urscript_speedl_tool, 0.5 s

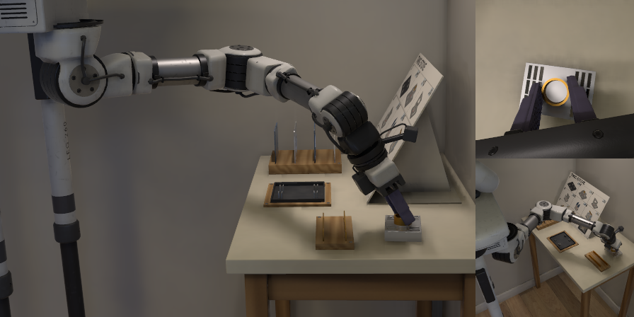R 285 457 1395, 48 87 8, 15 0 -99, 32. Base. Camera 495, -1 24 97, 100 5 0

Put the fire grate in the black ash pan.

speedl(in_tool([0.002, -0.124, -0.104, 0.02, 0.00, -0.03]), a=5)
rq_move(205)
set_base([0.000, 0.000, 0.000])
